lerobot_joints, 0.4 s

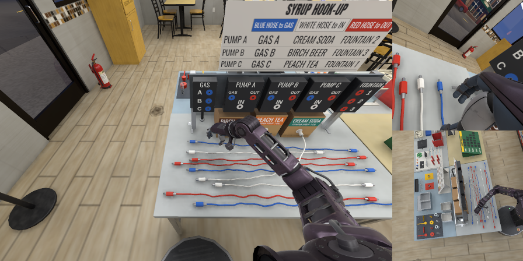R joints 27 39 -29 102 50 -63 -8, 524 -161 128, 11 2 -99, 78 61 10, 43, tips 13 11 105, 20 68 105, 5 67 105, -9 34 56, -18 32 50. Torso joints 721. Base. Head -9 49. Camera 128 -15 660, 65 -10 -75, -15 -99 0
{"j1.pos": 27.3, "j2.pos": 39.5, "j3.pos": -29.1, "j4.pos": 102.3, "j5.pos": 50.3, "j6.pos": -62.8, "j7.pos": -7.9, "grip.pos": 54, "thumb_x.pos": 12.7, "thumb_y.pos": 11.3, "thumb_z.pos": 104.8, "index_x.pos": 19.5, "index_y.pos": 67.7, "index_z.pos": 105.2, "middle_x.pos": 5.3, "middle_y.pos": 66.9, "middle_z.pos": 105.1, "ring_x.pos": -8.5, "ring_y.pos": 33.8, "ring_z.pos": 55.6, "little_x.pos": -18.2, "little_y.pos": 32.4, "little_z.pos": 50.5, "t1.pos": 721.3, "forward.pos": 0.0, "left.pos": 0.0, "turn_left.pos": 0.0, "pan.pos": -8.7, "tilt.pos": 48.6}

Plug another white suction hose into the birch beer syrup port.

{"j1.pos": 18.7, "j2.pos": 26.4, "j3.pos": -23.1, "j4.pos": 102.4, "j5.pos": 31.0, "j6.pos": -58.5, "j7.pos": 19.0, "grip.pos": 54, "thumb_x.pos": 12.8, "thumb_y.pos": 11.4, "thumb_z.pos": 104.9, "index_x.pos": 19.5, "index_y.pos": 67.6, "index_z.pos": 105.2, "middle_x.pos": 5.3, "middle_y.pos": 66.9, "middle_z.pos": 105.1, "ring_x.pos": -8.6, "ring_y.pos": 33.8, "ring_z.pos": 55.6, "little_x.pos": -18.0, "little_y.pos": 32.4, "little_z.pos": 50.6, "t1.pos": 721.4, "forward.pos": 0.0, "left.pos": 0.2, "turn_left.pos": 0.0, "pan.pos": -8.7, "tilt.pos": 48.5}
